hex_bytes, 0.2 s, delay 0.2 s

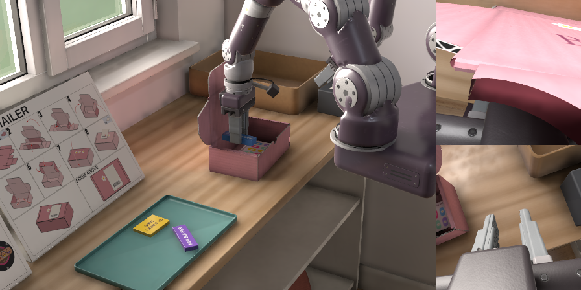R 276 706 1863, -50 74 44, 66 -1 75, 30. L 37 775 1654, 0 100 -1, 46 1 89, 25. Base. Camera 877, -1 44 90, 100 2 0

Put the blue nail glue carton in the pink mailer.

800800800800800800AED80680297F8057FD7E3C63800800800
